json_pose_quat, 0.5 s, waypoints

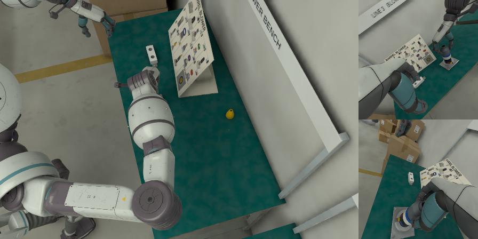R 693 -87 159, 0 0 -100, 78 63 0, 46, tips 21 23 153, 30 89 155, 6 91 154. L 656 219 274, -1 0 -100, -80 60 0, 69, tips 22 -13 154, 30 -103 155, 6 -103 155. Base. Camera 330 -762 1340, 28 36 -89, 78 -63 -2
{"right": {"position": [0.693, -0.087, 0.159], "rotation": [0.000, -0.432, -0.902, -0.002], "gripper": 0.046, "thumb": [0.021, 0.023, 0.153], "index": [0.030, 0.089, 0.155], "middle": [0.006, 0.091, 0.154]}, "left": {"position": [0.656, 0.219, 0.274], "rotation": [0.004, 0.446, -0.895, -0.001], "gripper": 0.069, "thumb": [0.022, -0.013, 0.154], "index": [0.030, -0.103, 0.155], "middle": [0.006, -0.103, 0.155]}, "base": [0.000, 0.000, 0.000]}

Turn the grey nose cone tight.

{"right": {"position": [0.697, -0.085, 0.161], "rotation": [-0.004, -0.734, -0.679, -0.002], "gripper": 0.031, "thumb": [0.023, 0.046, 0.148], "index": [0.030, 0.075, 0.151], "middle": [0.006, 0.083, 0.152]}, "left": {"gripper": 0.070}}
